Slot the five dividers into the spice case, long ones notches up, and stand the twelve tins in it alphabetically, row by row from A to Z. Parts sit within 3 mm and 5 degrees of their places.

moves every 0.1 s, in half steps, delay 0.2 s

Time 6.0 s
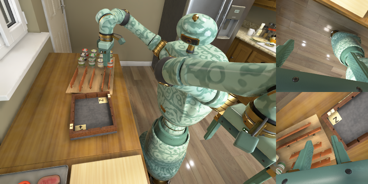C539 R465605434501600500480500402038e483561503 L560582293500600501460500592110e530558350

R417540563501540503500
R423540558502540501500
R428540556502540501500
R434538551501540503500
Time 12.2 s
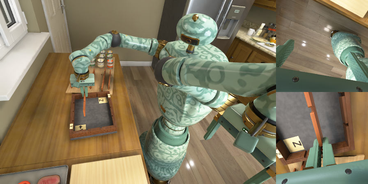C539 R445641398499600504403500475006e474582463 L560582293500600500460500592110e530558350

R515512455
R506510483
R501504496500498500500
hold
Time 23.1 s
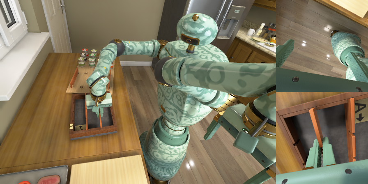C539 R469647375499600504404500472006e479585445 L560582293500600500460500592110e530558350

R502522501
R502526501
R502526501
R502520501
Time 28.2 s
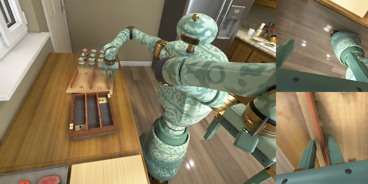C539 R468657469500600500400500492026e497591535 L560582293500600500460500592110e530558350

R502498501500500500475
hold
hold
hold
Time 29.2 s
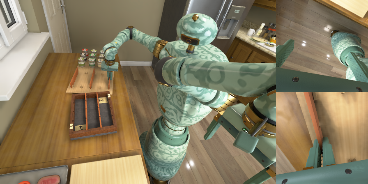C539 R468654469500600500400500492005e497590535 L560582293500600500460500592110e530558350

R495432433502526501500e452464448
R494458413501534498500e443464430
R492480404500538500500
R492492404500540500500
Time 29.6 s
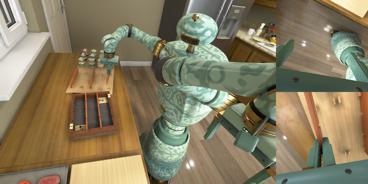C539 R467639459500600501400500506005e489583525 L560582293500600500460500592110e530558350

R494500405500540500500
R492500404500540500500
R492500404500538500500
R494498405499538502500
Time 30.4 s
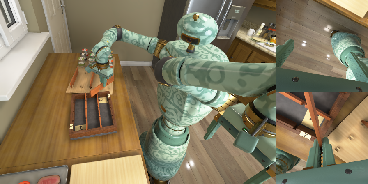C539 R464637420501600503419499558005e473582488 L560582293500600500460500592110e530558350

R492500404499538502500
R492500404499538502500
R492500404500540500500
R492500406498540499500
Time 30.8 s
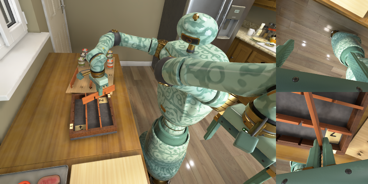C539 R463637400503600503439499579005e473583467 L560582293500600500460500592110e530558350

R494504407497538501500
R494510413499534502500
R494518437499526502500
R495524465499516502500
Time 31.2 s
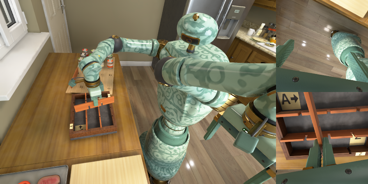C539 R462638380504600502463499593005e478585446 L560582293500600500460500592110e530558350

R496518488
hold
hold
R502498501
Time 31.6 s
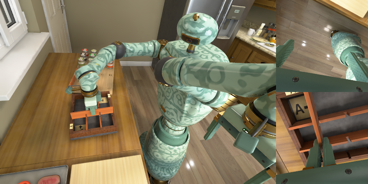C539 R461642373504600502472499596005e481587441 L560582293500600500460500592110e530558350

R502500501
R502506501
R504512501
R504518501
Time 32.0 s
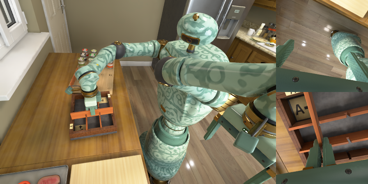C539 R461642373504600502472499596005e481588441 L560582293500600500460500592110e530558350

R501520503
R497514501
R496508499
R498506499499500504500
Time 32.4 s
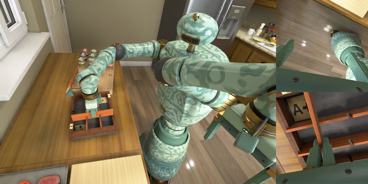C539 R461646373504600502472499596005e480590442 L560582293500600500460500592110e530558350

R502510501498500506500
R504516501498500506500
R502522501
R501526503
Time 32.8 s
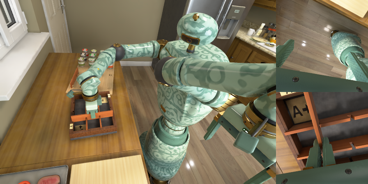C539 R461648373501600501472499596005e480591442 L560582293500600500460500592110e530558350

R502526501
R502520501
R502512501
hold
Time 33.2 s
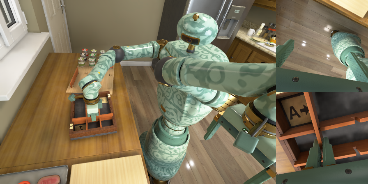C539 R461654373501600501472499596005e480594443 L560582293500600500460500592110e530558350

hold
hold
R500500500501500498517
hold
hold
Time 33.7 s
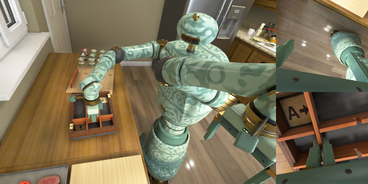C539 R461654373500600501472499596016e480595443 L560582293500600500460500592110e530558350

R501500503
R501488503
R502466501
R499438502
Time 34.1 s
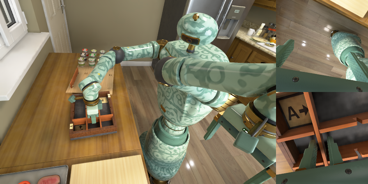C539 R461654373501600501472499596022e480594443 L560582293500600500460500592110e530558350

R498412506500498500500
R487414525500490500500
R471440554500476500500
R455472578500466500500
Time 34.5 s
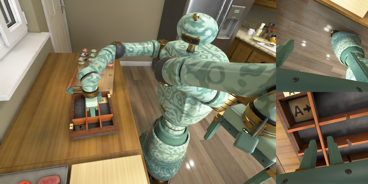C539 R460639375501600501469499595022e479585445 L560582293500600501460500592110e530558350

R449490588500464500500
R449498588500464500500
R449498588500462500500
R449498588500462500503
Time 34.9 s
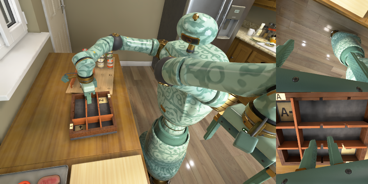C539 R450635392500600501447500585022e474581460 L560582293500600501460500592110e530558350

R450498586500464500500
R450500586500464500500
R451500587502462501500e496502556
R451498589502462501500
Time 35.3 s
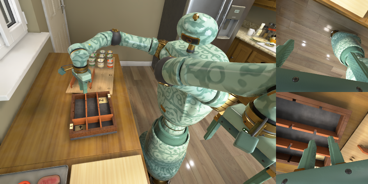C539 R439635410500600500426500567025e473580474 L560582293500600501460500592110e530558350

R449498588500464500500
R450498586500464500500
R451500587502462501500
R450498586502462501500
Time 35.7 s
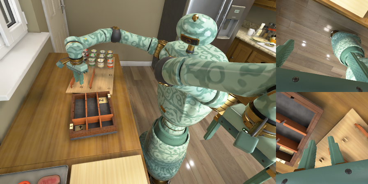C539 R428635428500600500411500545025e473580485 L560582293500600500460500592110e530558350

R450498586500462500500
R450498586500462500500
R451500589500464500500
R451504587502464501500
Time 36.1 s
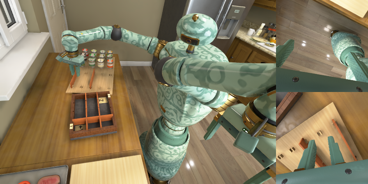C539 R417635446500600500402500519025e474580491 L560582293500600500460500592110e530558350

R453514583502464501500
R461524565502470501500
R478530539500482500500
R490524516
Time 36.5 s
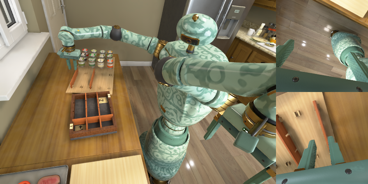C539 R407638462501600500400501495025e474582491 L560582293500600500460500592110e530558350

hold
R500500500501500503500
hold
hold
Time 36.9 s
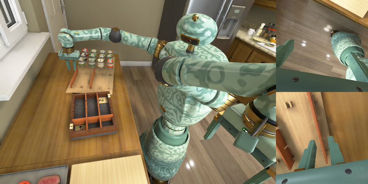C539 R406641464500600500400500492025e473584491 L560582293500600500460500592110e530558350

hold
R508522501
R515546501
R513566500
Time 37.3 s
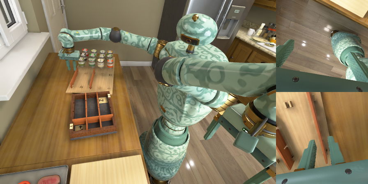C539 R406642464500600500400500491025e473585492 L560582293500600500460500592110e530558350

R504568499
R503552499
R500528500
R502510501
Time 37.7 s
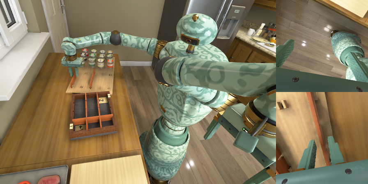C539 R408655464500600500400500492025e473591494 L560582293500600500460500592110e530558350

hold
hold
R500498500500500500475
hold
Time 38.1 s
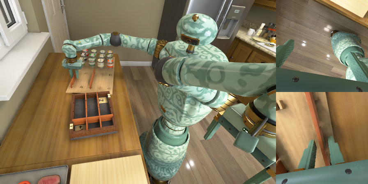C539 R408657464500600500400500492025e473592494 L560582293500600500460500592110e530558350

hold
hold
hold
hold
R502476501
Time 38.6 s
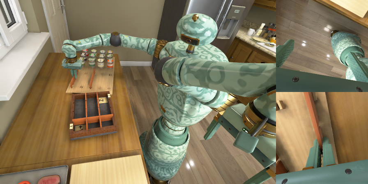C539 R408657464500600500400500492005e473592494 L560582293500600500460500592110e530558350

R503450499500502500500
R512426483500508500500
R522422465500518500500
R536438445500528500500
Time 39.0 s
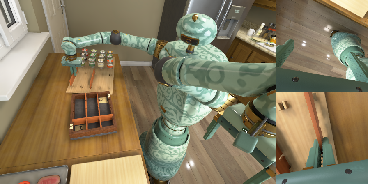C539 R409648463500600500400500494005e474587495 L560582293500600500460500592110e530558350

R544466433501536498500
R548486428501538498500
R549494424501538498500
R548498426500538500500
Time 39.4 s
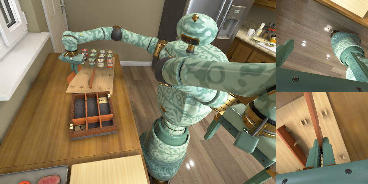C539 R417640450500600501402500518005e474582494 L560582293500600500460500592110e530558350

R548498426500538500500
R548500426501538498500
R549498424501538498500
R547498425501538498500
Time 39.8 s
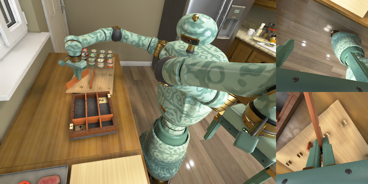C539 R427640435501600502410500544005e473582489 L560582293500600500460500592110e530558350

R547498425500540500500
R548500426500540500500
R548500426501538498500
R548498426501538498500
